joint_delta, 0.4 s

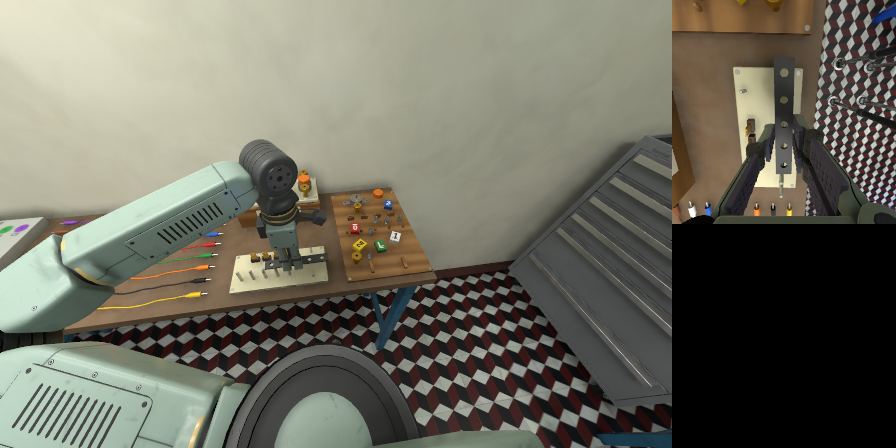R joints -79 98 71 134 71 97 30, 545 57 77, 1 0 -100, -100 -4 -1, 21. Torso joints 595. Base. Head -7 47. Camera 235 -9 516, 68 -8 -73, -12 -99 0

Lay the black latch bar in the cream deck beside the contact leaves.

R394509522461515497657490 B500500500 E500499
